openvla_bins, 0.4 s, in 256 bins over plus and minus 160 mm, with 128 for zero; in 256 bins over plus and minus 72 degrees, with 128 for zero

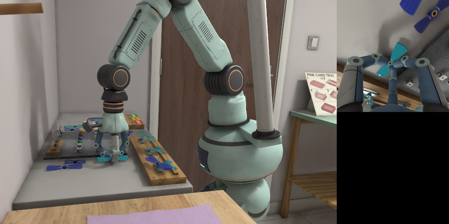R -171 145 840, -5 98 19, -34 -19 92, 8, tips 0 -19 132, 7 4 133, -7 4 132. Base. Camera 314, 4 -98 -19

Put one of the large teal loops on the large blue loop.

135 95 118 129 110 124 9 128 128 128 128 128 128 128 128 128 128 128 128
